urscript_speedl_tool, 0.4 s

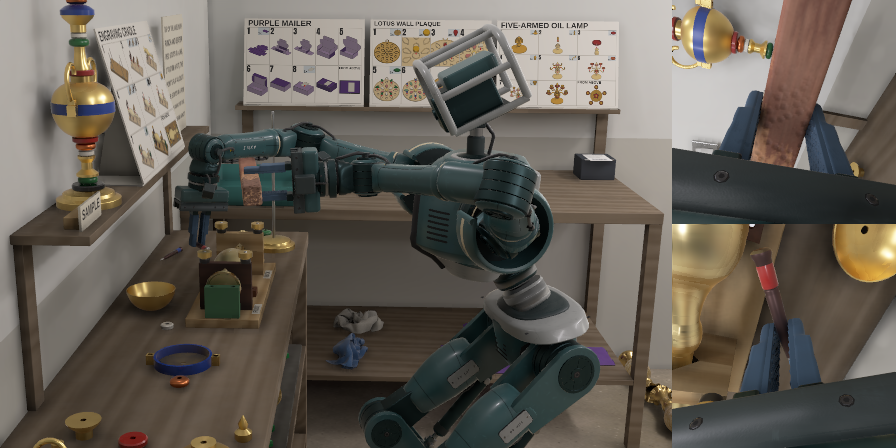R -305 548 1929, -12 99 -4, -86 -12 -50, 10. L -149 339 1573, -100 5 -6, 5 100 1, 36. Base. Camera 1420, 0 25 97, 100 -1 0

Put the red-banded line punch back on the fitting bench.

speedl(in_tool([-0.032, 0.035, 0.084, -0.08, -0.18, -0.68]), a=5) # right
rq_move(255) # right
speedl(in_tool([0.000, 0.000, 0.000, 0.00, 0.00, 0.00]), a=5) # left
rq_move(255) # left
set_base([0.000, 0.000, 0.000])
